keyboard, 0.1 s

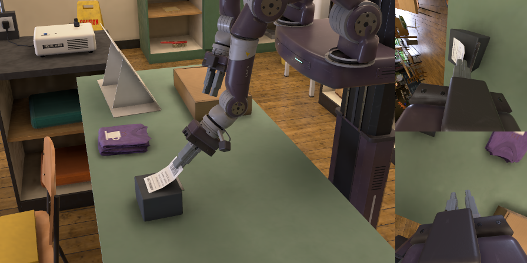R 36 611 1442, -28 91 -31, -73 1 68, 22. L -58 686 1117, -66 72 -19, 70 69 19, 0. Base. Camera 815, 0 47 89, 100 1 0

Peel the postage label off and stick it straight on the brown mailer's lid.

L> a1 r2 x1
